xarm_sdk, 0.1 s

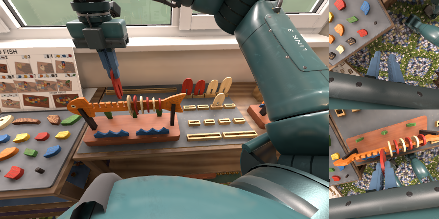R 447 -28 1007, -1 0 -100, -37 -93 0, 5. L 343 310 990, 1 1 -100, -92 -39 -1, 17. Base. Head -24 45. Camera 104 -33 1173, 65 -29 -71, -41 -91 0
right.set_servo_cartesian([447.0, -28.2, 1006.9, 179.9, 0.3, -21.8])
right.set_gripper_position(39)
left.set_servo_cartesian([343.5, 310.4, 989.6, -179.5, 0.3, -67.2])
left.set_gripper_position(132)
base.move(0.0, 0.0, 0.0)
head.move(-24.0, 44.9)

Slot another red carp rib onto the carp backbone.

right.set_servo_cartesian([447.0, -28.2, 991.9, 180.1, 0.3, -20.0])
left.set_servo_cartesian([343.4, 310.5, 989.6, -179.5, 0.3, -67.1])
head.move(-23.9, 44.9)
